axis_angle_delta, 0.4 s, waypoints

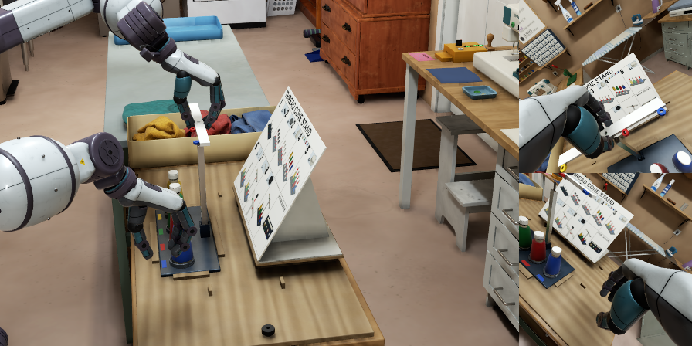R 567 -329 181, 0 0 -100, 98 22 0, 33, tips 21 31 153, 33 84 154, 9 85 154. L 681 0 321, 0 0 -100, -100 -4 0, 16, tips 21 -36 154, 34 -72 155, 9 -73 154. Base. Camera 563 -1747 971, 13 90 -41, 99 -15 -2

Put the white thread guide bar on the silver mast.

right position: 0.0 0.0 0.0; gripper: 3.3; thumb: 0.0 0.0 0.0; index: 0.0 0.0 0.0; middle: 0.0 0.0 0.0
left position: -0.1 -0.1 -1.8; rotation: 0.30 -0.11 0.95 1.2; gripper: 0.1; thumb: 0.5 -3.2 -1.1; index: -0.4 1.6 -0.6; middle: -0.1 1.5 -0.7
base: 0.0 0.0 0.0
